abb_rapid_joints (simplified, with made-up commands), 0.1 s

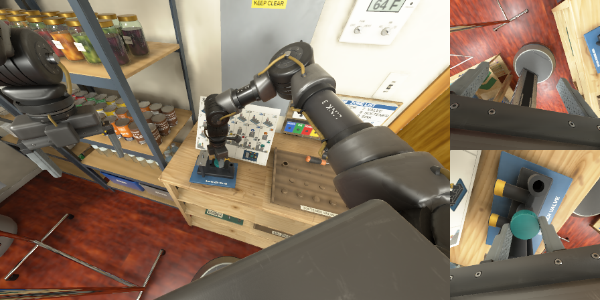R joints 102 13 -127 93 -56 9 -104, 542 -149 949, 0 0 -100, -100 -5 0, 44. L joints 150 13 -139 115 -47 47 -166, 437 196 1232, -10 10 -99, 25 -96 -13, 110. Torso joints 816. Head -20 48. Camera 125 -27 1510, 63 -23 -74, -34 -94 0
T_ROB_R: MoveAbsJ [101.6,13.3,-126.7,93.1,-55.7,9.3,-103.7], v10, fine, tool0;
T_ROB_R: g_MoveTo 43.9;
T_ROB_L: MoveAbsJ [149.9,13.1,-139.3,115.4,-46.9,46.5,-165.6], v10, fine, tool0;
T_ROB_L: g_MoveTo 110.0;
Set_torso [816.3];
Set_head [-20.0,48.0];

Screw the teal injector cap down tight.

T_ROB_R: MoveAbsJ [100.7,13.9,-124.7,92.9,-57.6,8.5,-92.9], v80, fine, tool0;
T_ROB_R: g_MoveTo 36.9;
T_ROB_L: MoveAbsJ [150.0,13.1,-139.2,115.5,-46.9,46.5,-165.6], v10, fine, tool0;
